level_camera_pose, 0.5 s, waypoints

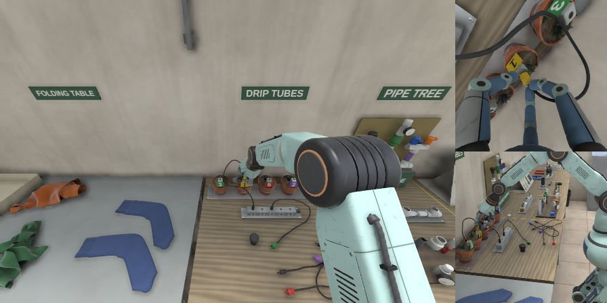R 87 566 614, -11 84 53, -17 -54 82, 17, tips 0 -33 147, 4 3 144, -11 4 146. Base. Camera 1550, 0 57 82, 100 0 0
R522642403489584553483446582017t500500500i500500500m500500500 B500500500

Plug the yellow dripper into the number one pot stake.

R522642404494597522473477594020i479492484m508498497
